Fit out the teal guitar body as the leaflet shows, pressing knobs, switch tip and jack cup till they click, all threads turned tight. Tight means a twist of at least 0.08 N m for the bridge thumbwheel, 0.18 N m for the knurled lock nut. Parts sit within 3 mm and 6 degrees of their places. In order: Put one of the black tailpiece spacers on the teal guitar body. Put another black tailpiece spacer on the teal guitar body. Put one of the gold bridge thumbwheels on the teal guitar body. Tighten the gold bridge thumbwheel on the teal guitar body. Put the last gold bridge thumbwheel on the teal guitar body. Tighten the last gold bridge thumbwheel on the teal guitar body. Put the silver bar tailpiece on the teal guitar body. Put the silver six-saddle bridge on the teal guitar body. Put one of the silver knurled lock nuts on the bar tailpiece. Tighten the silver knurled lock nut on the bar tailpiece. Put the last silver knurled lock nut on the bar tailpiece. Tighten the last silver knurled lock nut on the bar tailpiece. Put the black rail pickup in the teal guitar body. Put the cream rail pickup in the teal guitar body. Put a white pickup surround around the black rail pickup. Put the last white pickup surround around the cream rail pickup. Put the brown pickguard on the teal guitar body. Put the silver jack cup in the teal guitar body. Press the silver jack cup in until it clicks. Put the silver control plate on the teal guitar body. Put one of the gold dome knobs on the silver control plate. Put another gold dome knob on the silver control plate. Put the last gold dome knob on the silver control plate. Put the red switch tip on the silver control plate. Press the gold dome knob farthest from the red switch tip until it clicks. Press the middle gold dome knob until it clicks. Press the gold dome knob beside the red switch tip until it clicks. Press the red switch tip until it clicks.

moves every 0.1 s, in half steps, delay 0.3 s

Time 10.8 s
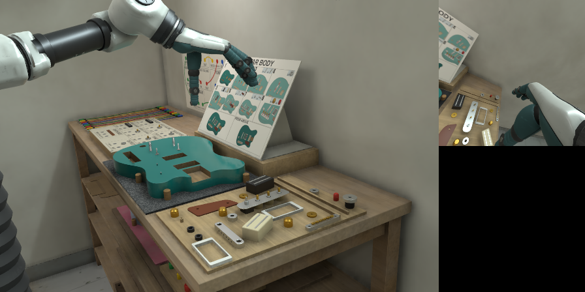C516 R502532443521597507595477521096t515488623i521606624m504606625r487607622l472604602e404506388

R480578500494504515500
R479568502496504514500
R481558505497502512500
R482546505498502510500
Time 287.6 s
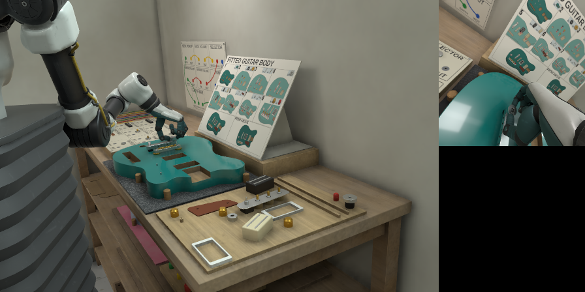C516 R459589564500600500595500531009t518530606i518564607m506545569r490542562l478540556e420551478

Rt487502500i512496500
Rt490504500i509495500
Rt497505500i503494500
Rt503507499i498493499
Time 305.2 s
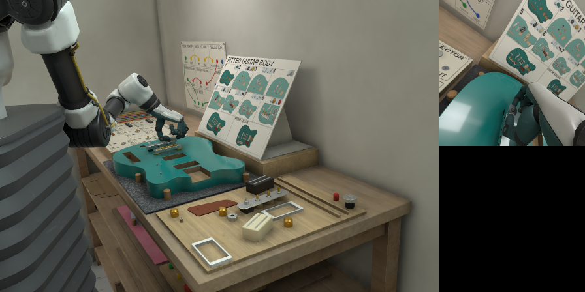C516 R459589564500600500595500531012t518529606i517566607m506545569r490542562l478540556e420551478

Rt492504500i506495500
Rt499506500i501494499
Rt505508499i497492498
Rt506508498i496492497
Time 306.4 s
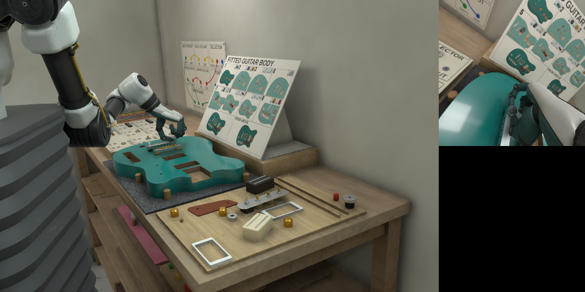C516 R459589564500600500595500531004t509534607i526561608m506545569r490542562l478540556e420551478

Rt505505497
Rt503498499i499501499
Rt502497500i499504500
Rt500497500
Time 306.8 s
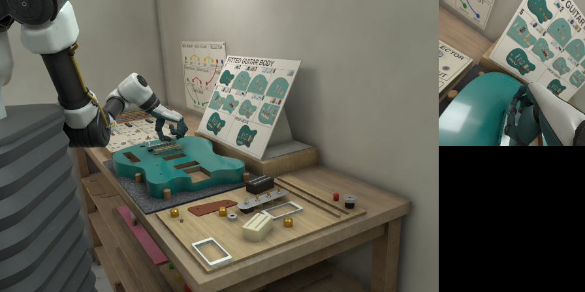C516 R459589564500600500595500531007t517532607i518563608m506545569r490542562l478540556e420551478

Rt495498500i504502500
Rt489500500i509499500
Rt487502500i512496500
Rt490504500i509495500
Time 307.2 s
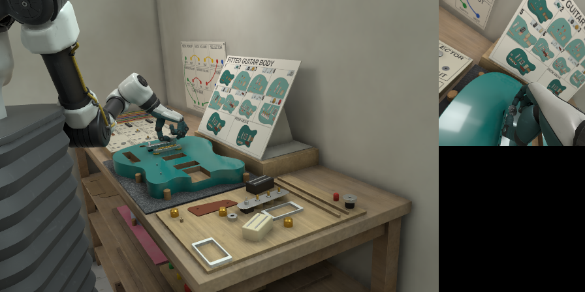C516 R459589564500600500595500531012t519529607i517566607m506545569r490542562l478540556e420551478

Rt496505499i503494499
Rt502507499i498493498
Rt505508499i495492498
Rt506506499
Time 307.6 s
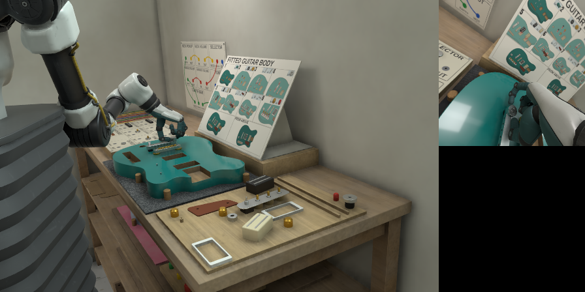C516 R459589564500600500595500531009t506530606i529564607m506545569r490542562l478540556e420551478

Rt505504499i496496498
Rt506503498i496496497
Rt507503498i495496497
Rt508503498i495496497
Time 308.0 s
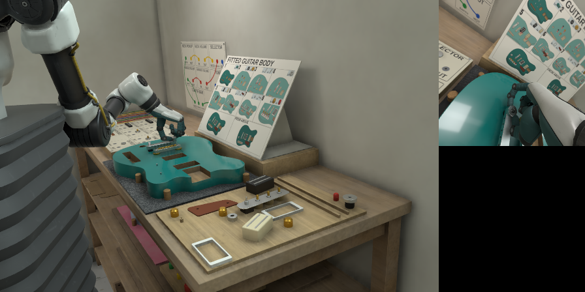C516 R459589564500600500595500531002t506535607i528559607m506545569r490542562l478540556e420551478

Rt508503498i494496497
Rt508504497i495495497
Rt507504497i496494497
Rt506505497
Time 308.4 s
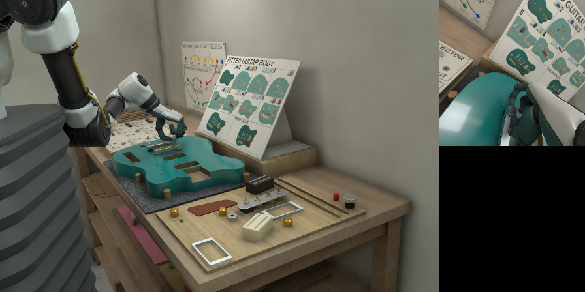C516 R459589564500600500595500531005t510533607i525562608m506545569r490542562l478540556e420551478

Rt503498499i498500499
Rt502497499i499503499
Rt501497500i499504500
Rt497498500i502503500
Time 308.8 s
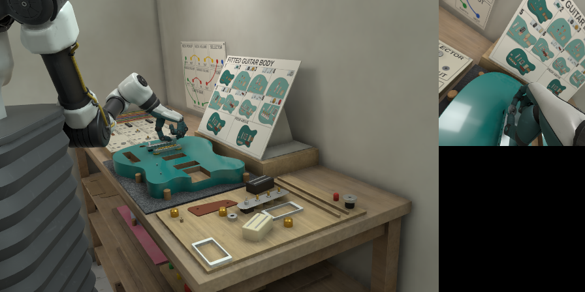C516 R459589564500600500595500531008t517532607i519563608m506545569r490542562l478540556e420551478

Rt492500500i507501500
Rt487502500i511497500
Rt488503500i511495500
Rt493504500i505494500
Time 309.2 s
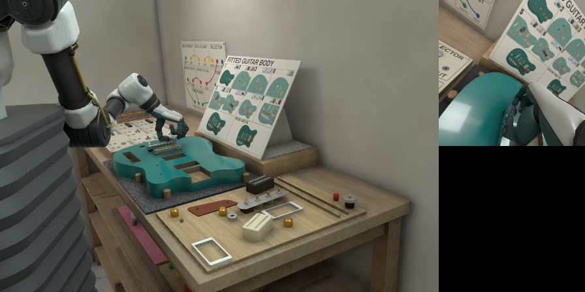C516 R459589564500600500595500531013t518528606i518567607m506545569r490542562l478540556e420551478

Rt501506499i500493498
Rt505508499i496492498
Rt506506499i495494498
Rt505504499
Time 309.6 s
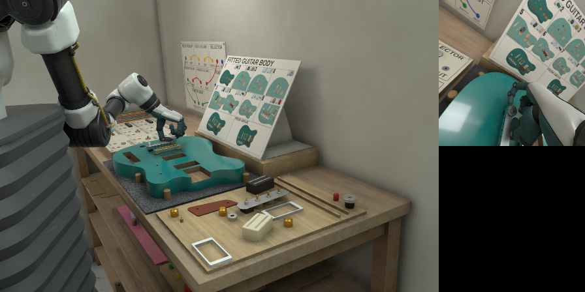C516 R459589564500600500595500531008t504531606i530562607m506545569r490542562l478540556e420551478

hold
Rt506503498i496496497
Rt507503498i495496497
Rt508503498i494496497
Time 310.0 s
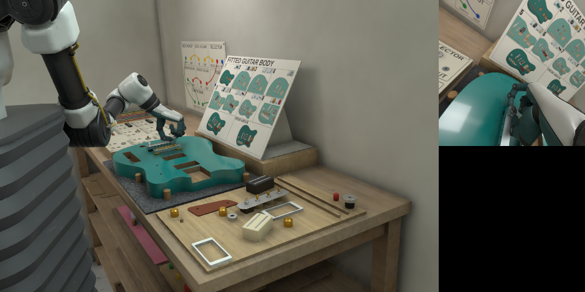C516 R459589564500600500595500531003t507534607i527560608m506545569r490542562l478540556e420551478

Rt508503497i494495497
Rt507504497i495494497
Rt506504497
Rt503498499i499499499
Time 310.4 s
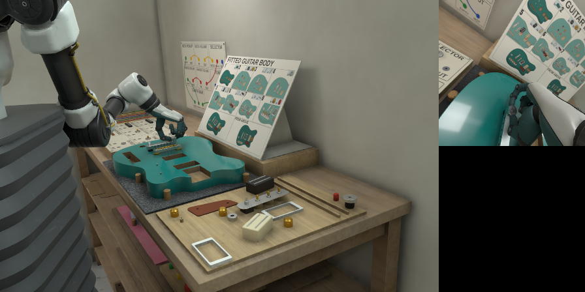C516 R459589564500600500595500531006t512533607i524563608m506545569r490542562l478540556e420551478

Rt502498499i499502499
Rt502497500i500504500
Rt499498500
Rt494499500i505502500
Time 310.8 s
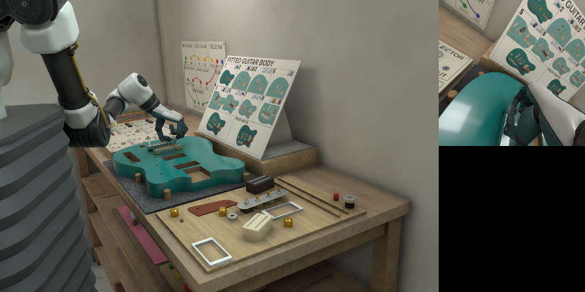C516 R459589564500600500595500531009t518530606i518563608m506545569r490542562l478540556e420551478

Rt489501500i510498500
Rt487503500i512496500
Rt491504500i508495500
R498498499t498505500i502494499
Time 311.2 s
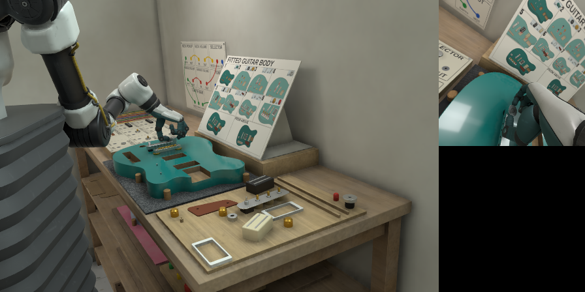C516 R459589564500600500595500531013t517528606i519567607m506545569r490542562l478540556e420551478

Rt503507499i497492498
Rt505508498i495492497
Rt505505499i496495498
Rt505504499i496496498
